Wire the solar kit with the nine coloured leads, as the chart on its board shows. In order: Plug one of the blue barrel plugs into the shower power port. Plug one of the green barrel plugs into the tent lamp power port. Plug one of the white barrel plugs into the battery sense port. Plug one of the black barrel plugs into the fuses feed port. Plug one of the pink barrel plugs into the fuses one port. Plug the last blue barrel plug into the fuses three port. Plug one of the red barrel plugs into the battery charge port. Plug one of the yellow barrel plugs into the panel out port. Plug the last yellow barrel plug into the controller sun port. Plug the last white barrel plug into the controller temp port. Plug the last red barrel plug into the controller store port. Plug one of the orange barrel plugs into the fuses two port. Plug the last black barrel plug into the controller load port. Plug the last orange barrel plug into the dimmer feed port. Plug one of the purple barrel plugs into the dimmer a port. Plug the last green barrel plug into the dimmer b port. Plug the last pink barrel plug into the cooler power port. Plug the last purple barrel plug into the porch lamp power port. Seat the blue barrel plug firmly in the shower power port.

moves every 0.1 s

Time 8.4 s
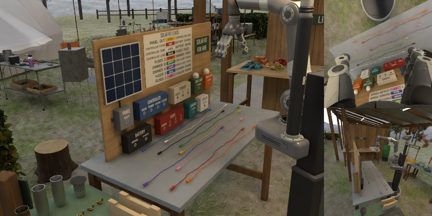C520 R595575682500600500410500456152t500408676i530590678m500590678r470590678e642521597

hold
Ri500503499r500503499
Ri500513494r500513494
Ri500520490r500520490
Ri500528482r500528482
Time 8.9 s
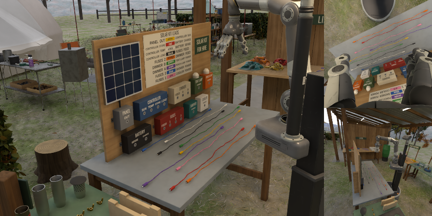C520 R595575682500600500410500456152t500408676i530605672m500590678r470605672e642521597

Ri500522485r500522485
Ri500515489r500515489
Ri500508494r500508494
hold
Rt500501500m500499500
R500501500t500509500m500491500
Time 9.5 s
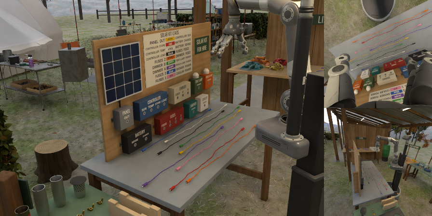C520 R595575682500600500410500456152t500407676i530624658m500590678r470624658e642521597

R500502500t500512500m500488500
R500502500t500511500m500489500
Rt500509499m500490499
Rt500508499m500489499
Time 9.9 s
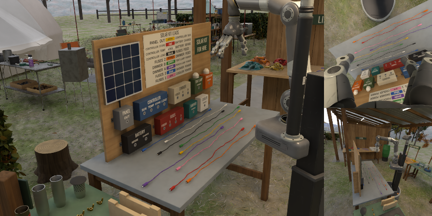C520 R595576682500600500410500456135t500419676i530624658m500578679r470624658e642521597

Rt500507500m500489500
Rt500507500m500488500
Rt500507500m500488500
Rt500507500m500488500
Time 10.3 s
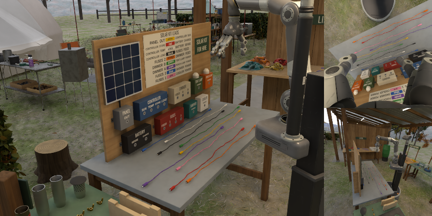C520 R595576682500600500410500456110t500428676i530624658m500562678r470624658e642521597

R500497500t500508500m500488500e500497500
R500490500t500508499m500488499e500490500
R500483500t500509500m500488495e500483500
R501477500t500510500m500488489e500480500
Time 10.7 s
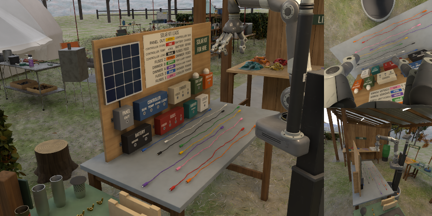C520 R595573682500600500410500456090t500435676i530624658m500549678r470624658e642517597

R501474500t500510500m500486483e500480501
R500478500t500510500m500489487e500480500
R500480500t500509499m500490492e499480500
R499480500t500511493m500490498e500480500
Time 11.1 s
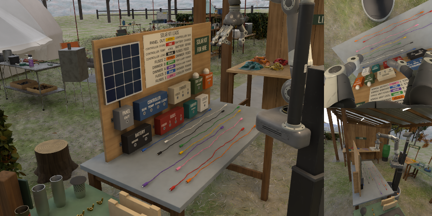C520 R595562682500600500410500456063t500446676i530624658m500533661r470624658e642508597

R500480500t500512489m500489500e500480500
R501481500t500512485m500495500e500480500
R499484500t500513487m500495500e500480500
R500490500t500510491e501483499
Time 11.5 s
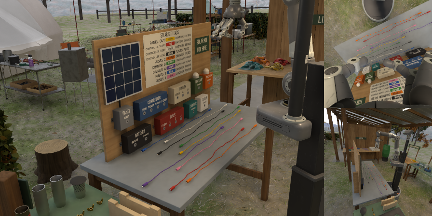C520 R595553682500600500410500456037t500463662i530624658m500523660r470624658e642499597

R500496500t500508496
Rt500506499
Rt500505501
Rt500507501
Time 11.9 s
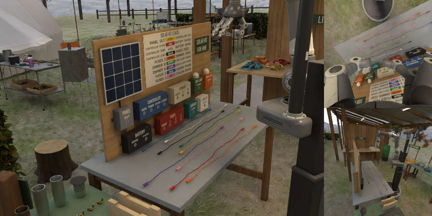C520 R595552682500600500410500456027t500470657i530624658m500521660r470624658e642497597

hold
Rt500500499m500499500 B502500498
Rt500501499i500499500m500495498r500499500 B509500489
Rt500499500i500501499m500499500r500501499 B520500475
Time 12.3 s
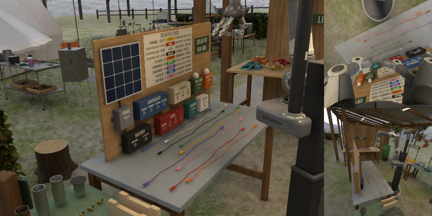C520 R595552683500600500410500457022t500475658i530624658m500520660r470624658e642497598

R500501504t500503499i500500499m500496498r500500499 B532499461
Rt500502501i500503497m500502501r500503497 B542498449
R501501503t500502500i500505496r500505496 B550497440
Ri500505496m500503501r500505496 B556497434
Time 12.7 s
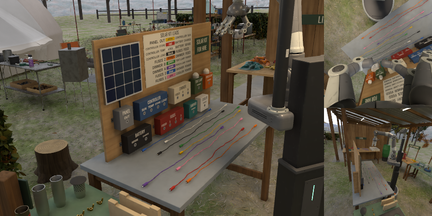C520 R607552708500600500404500471019t500476658i530620661m500519660r470620661e639497616

R502500501 B559496431
B559496429
B557496432
B552497438
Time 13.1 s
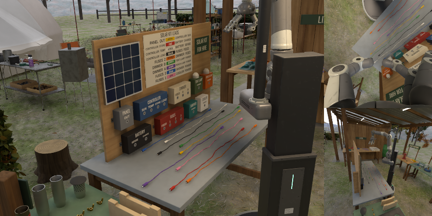C520 R626552737500600500400500490020t500477658i530623658m500520660r470623658e641497643

R500499498i500502498r500502498 B545497446
B536498456
B526499470
R499499497 B515499484
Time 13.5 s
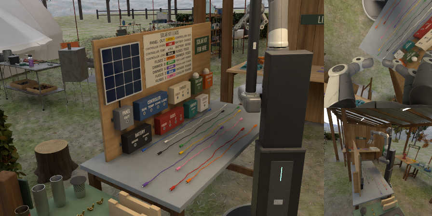C520 R646552757500600500400500506020t500477658i530623659m500521660r470623659e645497660

R497499497 B505499497
B500499510
B499499522
B499499534
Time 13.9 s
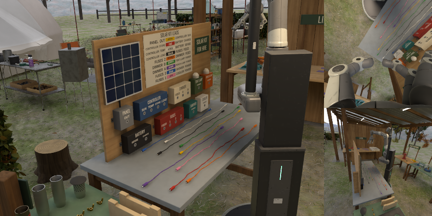C520 R643552759500600500400500504020t500477658i530623659m500521660r470623659e644497661

R499500501 B500499545
B500499555
B500499563
R499500500 B500499569
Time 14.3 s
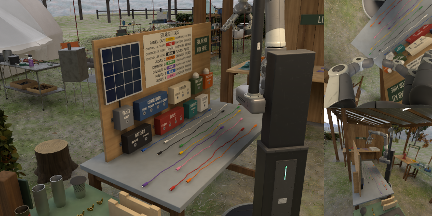C520 R622552757500600500401500488020t500477658i530623659m500521660r470623659e639497661

B500499573
B500499575
B501499573
B501499571
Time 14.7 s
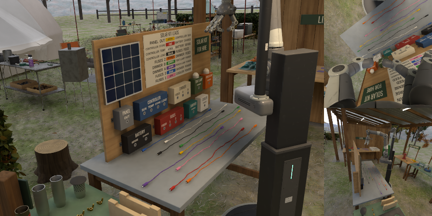C520 R598552750500600500405500468020t500477658i530623659m500521660r470623659e633497659

B501499567
B500499560
B500499551
B501499540
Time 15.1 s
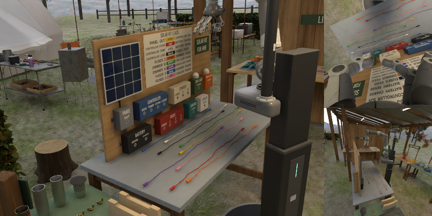C520 R573552737500600500414500449020t500477658i530623659m500521660r470623659e628497656

R502500501 B501499529
B501499518
hold
hold
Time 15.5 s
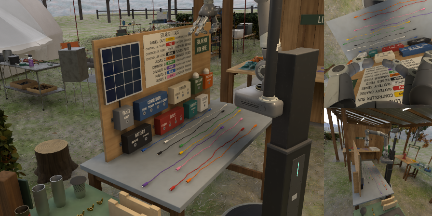C520 R568552733500600500418500443020t500477658i530623659m500521660r470623659e627497655

R501500501
hold
hold
R501506502500502500500 B500500500
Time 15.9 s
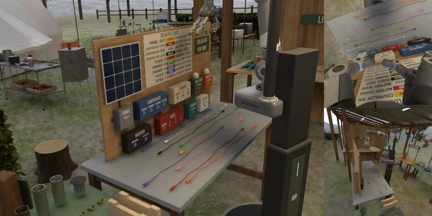C520 R568552733500600500417500444020t500477658i530623659m500521660r470623659e627497656

R502514504500505501500
R504523506500509501500
R505530507501512502500
R506534509501515503500
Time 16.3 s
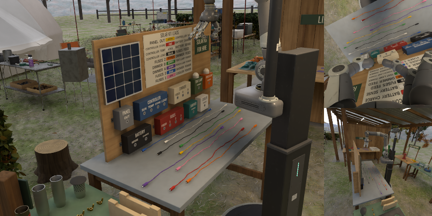C520 R569562736499600500411499455020t500477658i530623659m500521660r470623659e627497655

R507536510501517504500
R506536510501517504500
R506535509501517505500
R506533508500517506500
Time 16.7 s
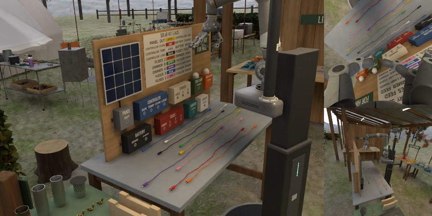C520 R572578740493600502402494480020t500477658i530623659m500521660r470623659e628497656

R506531508500517507500
R506530508501516507500
R506530507501516507500
R505529507500516508500
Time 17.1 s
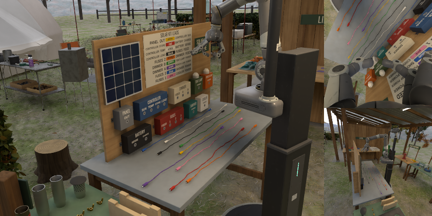C520 R574592744484599505401484505020t500477658i530623659m500521660r470623659e629497656

R505528507500516508500
R506527507500516508500
R506527506499515509500
R505527506499515510500
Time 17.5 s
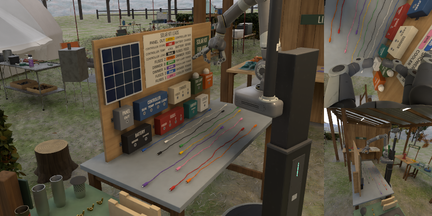C520 R576604747473596508409472529020t500477658i530623659m500521660r470623659e629497658

R505526507499515510500
R505525507499515509500
R505525506499515509500
R504526506498515510500
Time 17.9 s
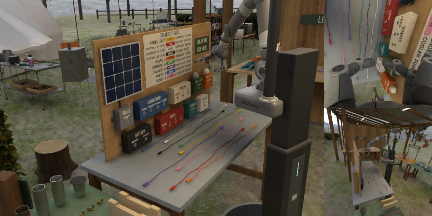C520 R578616750462592513423461550020t500477658i530623659m500521660r470623659e627498662

R505525506498514510500
R505525506498514510500
R505525505497514511500
R505525505497514511500
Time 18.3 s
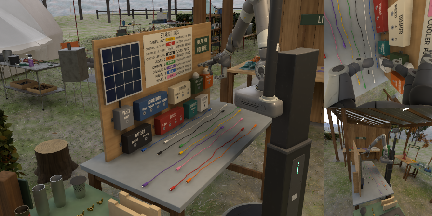C520 R579627753452586519443453568020t500477658i530623659m500521660r470623659e625500670

R504525506497514510500
R504524506496514510500
R504524505496514511500
R504524506496514511500
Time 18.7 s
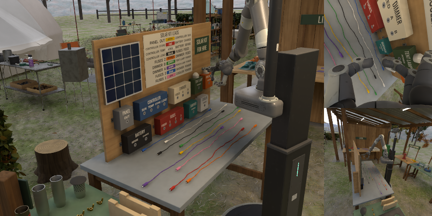C520 R581637755445580524464451579020t500477658i530623659m500521660r470623659e623504681

R504524506495514510500
R504524506495514510500
R504524506495514511500
R505525506495514511500
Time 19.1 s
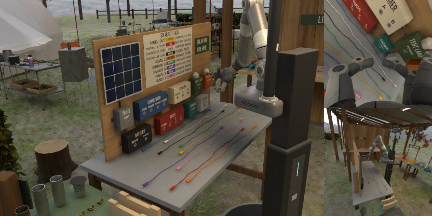C520 R582648758439573531490454588020t500477658i530623659m500521660r470623659e622510694

R505525506495513510500
R504525505494513510500
R503525505493514510500
R504526506493514510500
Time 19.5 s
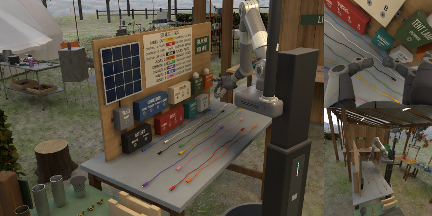C520 R584660761435565538519465592020t500477658i530623659m500521660r470623659e622520708

R505527506493513509500
R505527507493513509500
R504527507493513510500
R504528506493513509500
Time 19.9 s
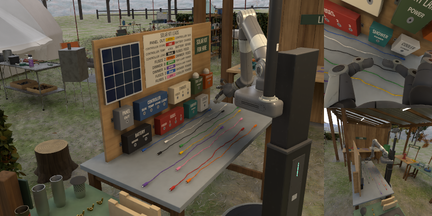C520 R586672765434560544541480589020t500477658i530623659m500521660r470623659e622533720

R505528507492512509500
R504526506493511508500
R504523505494510506500
R502518504495507504500
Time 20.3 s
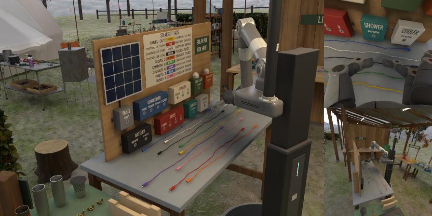C520 R588683767434558549556494583020t500477658i530623659m500521660r470623659e624546729

R501512503497504503500
R501506501499502502500
hold
hold
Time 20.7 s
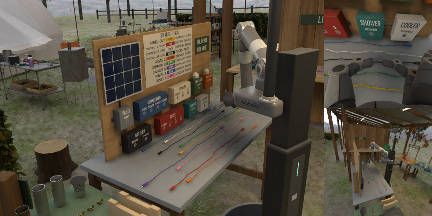C520 R589687768435557550561500579020t500477658i530623659m500521660r470623659e625550731

hold
hold
hold
hold
R500500505497500499500t500492500m500509500
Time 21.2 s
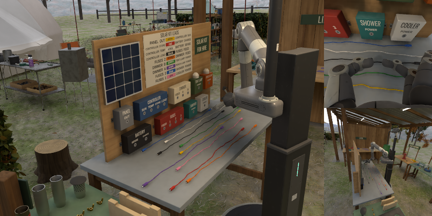C520 R589687768435557550561500579020t500477658i530623659m500521660r470623659e625549731

R499501511495501499500t500485503m500517505
R498501513490501497500t500482511m500519514
R498500513485502495500t500481516
R498499513484502493500m500511511
